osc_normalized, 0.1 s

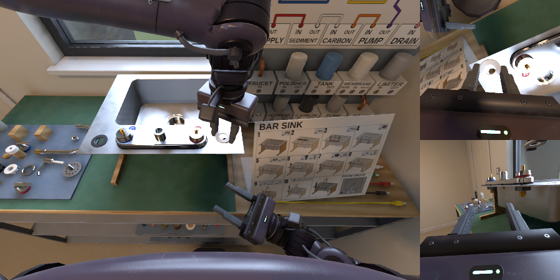R 288 -39 184, 46 86 20, 88 -47 0, 57. L 402 -35 305, -1 0 -100, 49 87 0, 36. Base. Head 0 53. Camera 128 -3 646, 60 0 -80, 0 -100 0

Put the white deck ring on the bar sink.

[-0.001, 0.002, 0.000, 0.000, 0.000, 0.000, -0.04, 0.032, -0.011, -0.030, 0.000, 0.000, 0.000, 0.52, 0.000, 0.000, 0.000, 0.000, 0.000]
